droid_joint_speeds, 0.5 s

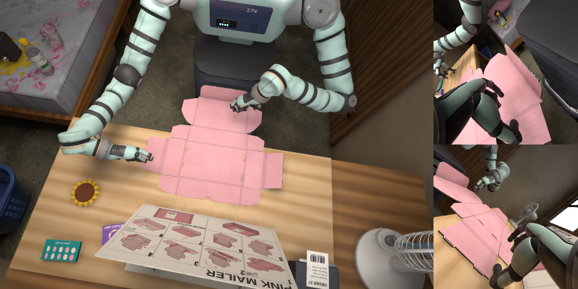R joints 52 27 16 64 130 -135 -29, 576 -238 808, 0 42 -91, 0 91 42, 34, tips 13 8 92, 13 71 93, 5 37 62. L joints 46 40 -42 138 96 -114 41, 329 74 798, -3 21 -98, -17 96 21, 34, tips 13 -8 92, 13 -71 93, 5 -37 62. Torso joints 156. Base. Camera 820 -4 1600, -39 -1 -92, -14 99 5

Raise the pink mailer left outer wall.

[-0.04, -0.07, 0.05, -0.10, -0.15, 0.05, -0.20, 0.58, 0.000, 0.000, 0.000, 0.000, 0.000, 0.000, 0.000, 0.000, 0.000, -0.25, -0.11, -0.04, -0.13, -0.31, 0.09, -0.28, 0.58, 0.000, 0.000, 0.000, 0.000, 0.000, 0.000, 0.000, 0.000, 0.000, 0.001, 0.000, 0.000, 0.000]
